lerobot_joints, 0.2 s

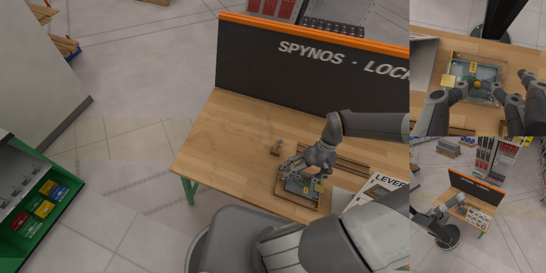R joints 56 50 46 117 -66 70 -91, 409 -145 949, -36 1 -93, -3 100 2, 13, tips 0 -20 176, 30 94 176, 0 16 178, -30 94 176. Torso joints 880. Base. Head 17 58. Camera 7 177 1735, 51 16 -84, 29 -96 0
{"j1.pos": 56.5, "j2.pos": 49.7, "j3.pos": 45.9, "j4.pos": 116.8, "j5.pos": -65.6, "j6.pos": 69.5, "j7.pos": -90.8, "grip.pos": 9, "thumb_x.pos": 0.0, "thumb_y.pos": -20.1, "thumb_z.pos": 175.6, "index_x.pos": 30.3, "index_y.pos": 93.9, "index_z.pos": 176.4, "middle_x.pos": 0.0, "middle_y.pos": 16.4, "middle_z.pos": 177.7, "ring_x.pos": -30.3, "ring_y.pos": 94.4, "ring_z.pos": 176.2, "t1.pos": 879.7, "forward.pos": 0.0, "left.pos": 0.0, "turn_left.pos": 0.0, "pan.pos": 17.0, "tilt.pos": 57.5}

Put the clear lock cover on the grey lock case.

{"j1.pos": 56.1, "j2.pos": 50.0, "j3.pos": 45.6, "j4.pos": 116.5, "j5.pos": -65.7, "j6.pos": 69.8, "j7.pos": -90.7, "grip.pos": 0, "thumb_x.pos": 0.0, "thumb_y.pos": -6.6, "thumb_z.pos": 170.7, "index_x.pos": 30.3, "index_y.pos": 93.8, "index_z.pos": 176.5, "middle_x.pos": 0.0, "middle_y.pos": -4.7, "middle_z.pos": 168.7, "ring_x.pos": -30.3, "ring_y.pos": 95.1, "ring_z.pos": 175.5, "t1.pos": 879.7, "forward.pos": 0.0, "left.pos": 0.0, "turn_left.pos": 0.0, "pan.pos": 17.0, "tilt.pos": 57.5}
